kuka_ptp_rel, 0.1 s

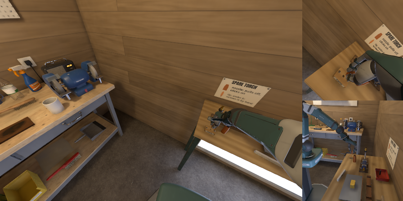R joints 2 -4 129 18 0, 500 -4 65, 0 0 -100, 100 -5 0, 5, tips 15 35 124, 24 54 125, 7 56 125. Torso joints 473. Base. Camera 17 206 583, 69 29 -66, 39 -92 0

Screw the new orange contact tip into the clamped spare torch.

PTP_REL {A1 0.14, A2 -0.89, A3 -0.91, A4 1.78, A5 -0.11}
GRIP(0.0)
